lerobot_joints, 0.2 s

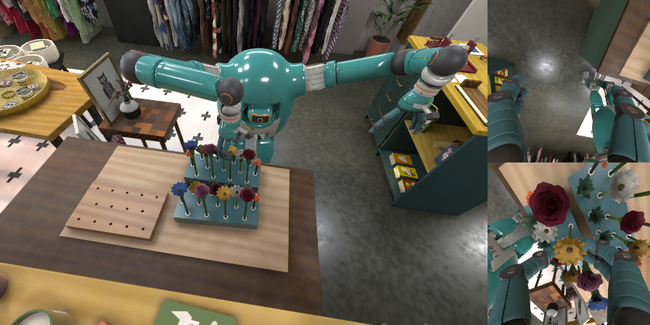R joints 138 71 -91 112 -58 89 -77, 413 -150 232, 0 0 -100, 81 -59 0, 41, tips 0 -29 145, 12 29 147, -12 29 147. L joints 136 94 -84 91 -66 115 -60, 426 395 324, 0 0 -100, 0 -100 0, 126, tips 0 75 145, 12 -74 147, -12 -74 147. Torso joints 433. Base. Camera 924 -177 823, -61 9 -79, 9 100 5
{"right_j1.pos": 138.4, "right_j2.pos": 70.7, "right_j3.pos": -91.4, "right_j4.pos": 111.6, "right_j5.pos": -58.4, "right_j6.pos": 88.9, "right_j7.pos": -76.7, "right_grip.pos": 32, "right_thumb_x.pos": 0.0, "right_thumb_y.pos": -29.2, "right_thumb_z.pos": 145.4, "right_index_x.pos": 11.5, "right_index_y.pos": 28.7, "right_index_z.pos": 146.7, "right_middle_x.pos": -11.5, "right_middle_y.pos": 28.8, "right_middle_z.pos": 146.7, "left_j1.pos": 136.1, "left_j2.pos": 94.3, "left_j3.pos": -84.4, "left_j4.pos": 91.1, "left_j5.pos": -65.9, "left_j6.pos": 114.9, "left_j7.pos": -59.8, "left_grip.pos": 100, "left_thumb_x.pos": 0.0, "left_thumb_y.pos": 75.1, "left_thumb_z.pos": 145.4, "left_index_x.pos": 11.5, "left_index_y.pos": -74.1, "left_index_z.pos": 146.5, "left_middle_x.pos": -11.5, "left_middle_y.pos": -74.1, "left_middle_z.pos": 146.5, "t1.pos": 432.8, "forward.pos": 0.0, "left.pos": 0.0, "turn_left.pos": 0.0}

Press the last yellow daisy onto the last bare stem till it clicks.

{"right_j1.pos": 138.5, "right_j2.pos": 70.7, "right_j3.pos": -91.2, "right_j4.pos": 111.0, "right_j5.pos": -58.0, "right_j6.pos": 89.4, "right_j7.pos": -77.1, "right_grip.pos": 20, "right_thumb_x.pos": 0.0, "right_thumb_y.pos": -20.1, "right_thumb_z.pos": 142.9, "right_index_x.pos": 11.5, "right_index_y.pos": 21.2, "right_index_z.pos": 144.7, "right_middle_x.pos": -11.5, "right_middle_y.pos": 21.3, "right_middle_z.pos": 144.7, "left_j1.pos": 136.1, "left_j2.pos": 94.3, "left_j3.pos": -84.4, "left_j4.pos": 91.1, "left_j5.pos": -65.9, "left_j6.pos": 115.0, "left_j7.pos": -59.7, "left_grip.pos": 100, "left_thumb_x.pos": 0.0, "left_thumb_y.pos": 75.1, "left_thumb_z.pos": 145.4, "left_index_x.pos": 11.5, "left_index_y.pos": -74.1, "left_index_z.pos": 146.5, "left_middle_x.pos": -11.5, "left_middle_y.pos": -74.1, "left_middle_z.pos": 146.5, "t1.pos": 432.8, "forward.pos": 0.0, "left.pos": -0.1, "turn_left.pos": 0.0}
